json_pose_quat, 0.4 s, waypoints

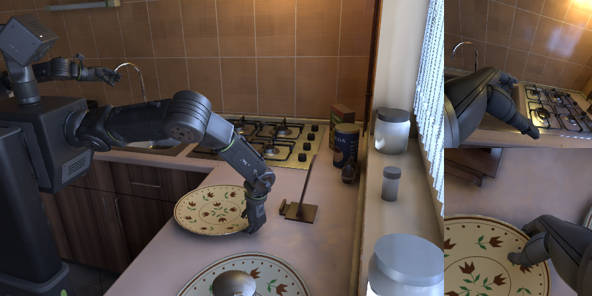R 233 -561 26, 32 70 -64, -27 -58 -77, 15, tips 12 26 105, 18 54 105, 4 53 105, -10 55 102, -23 56 92. L 487 42 396, 34 -77 -54, -94 -33 -13, 81, tips 13 10 103, 18 -89 104, 3 -89 105, -11 -90 102, -24 -88 86. Camera -641 -879 681, 84 37 -40, 37 -93 -7
{"right": {"position": [0.233, -0.561, 0.026], "rotation": [0.413, -0.885, 0.195, -0.091], "gripper": 0.015, "thumb": [0.012, 0.026, 0.105], "index": [0.018, 0.054, 0.105], "middle": [0.004, 0.053, 0.105], "ring": [-0.010, 0.055, 0.102], "little": [-0.023, 0.056, 0.092]}, "left": {"position": [0.487, 0.042, 0.396], "rotation": [0.230, 0.698, -0.533, 0.419], "gripper": 0.081, "thumb": [0.013, 0.010, 0.103], "index": [0.018, -0.089, 0.104], "middle": [0.003, -0.089, 0.105], "ring": [-0.011, -0.090, 0.102], "little": [-0.024, -0.088, 0.086]}}

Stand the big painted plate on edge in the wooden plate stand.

{"right": {"position": [0.234, -0.562, 0.029], "rotation": [0.411, -0.885, 0.198, -0.094], "gripper": 0.007, "thumb": [0.012, 0.032, 0.105], "middle": [0.004, 0.051, 0.105], "ring": [-0.010, 0.054, 0.102], "little": [-0.023, 0.057, 0.092]}, "left": {"rotation": [0.230, 0.697, -0.533, 0.420]}}
